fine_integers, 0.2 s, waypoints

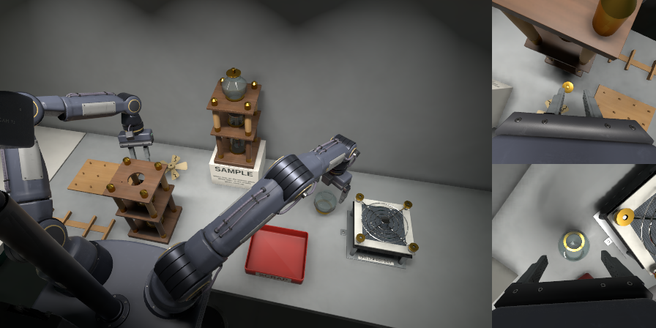R 521 -561 939, 0 0 -100, -61 -79 0, 105. L 472 129 997, -33 -10 -94, -31 95 1, 36. Base. Camera -193 -427 1887, 63 15 -77, 21 -98 -2
52082,-56117,93869,-29730,10123,-43,10474,47208,12946,99733,4404,-27579,643,3559,0,0,0

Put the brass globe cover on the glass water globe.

52090,-56116,93870,-29728,10121,-37,10474,47419,12241,94254,4413,-27630,678,3559,-12,8,-1
